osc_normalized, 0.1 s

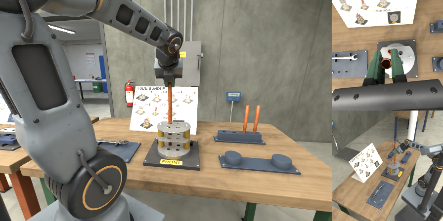R 454 33 333, 64 30 -71, 44 -90 1, 15. Base. Camera -77 -261 392, 83 49 -28, 50 -86 -1

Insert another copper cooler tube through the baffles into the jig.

[-0.003, 0.002, -0.003, 0.000, 0.000, 0.000, 1.00, 0.000, 0.000, 0.000]
